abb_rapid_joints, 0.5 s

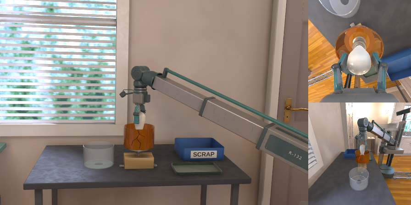R joints 44 108 247 249 0 -108 163, 700 -634 229, 0 0 -100, -46 -89 0, 65. Torso joints 447. Base. Camera 873 1011 561, -14 -98 -15, -99 14 3
MoveAbsJ [44.3,108.2,247.1,249.1,0.1,-108.2,163.0], vmax, fine, tool0;
g_MoveTo 65.4;
Set_torso [447.3];
Set_base [0.0,0.0,0.0];

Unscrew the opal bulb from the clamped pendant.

MoveAbsJ [44.3,108.2,247.1,249.1,0.1,-108.2,166.8], vmax, fine, tool0;
g_MoveTo 48.4;
Set_base [0.0,0.1,0.0];
